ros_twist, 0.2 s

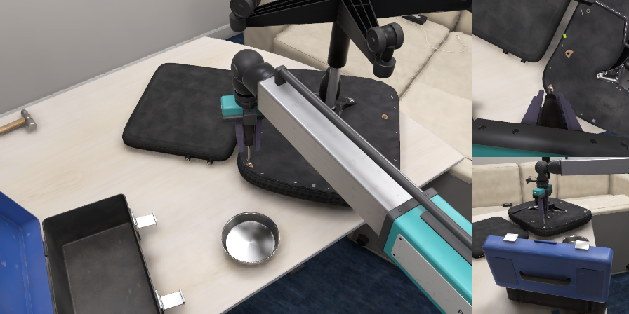R 931 -39 147, 0 0 -100, -47 -88 0, 32. Camera 239 413 1070, 56 -33 -76, -54 -84 -3

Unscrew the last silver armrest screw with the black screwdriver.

twist: {linear: {x: -0.001, y: 0.000, z: 0.016}, angular: {x: 0.00, y: 0.00, z: 0.60}}
gripper: {position: 0.000}
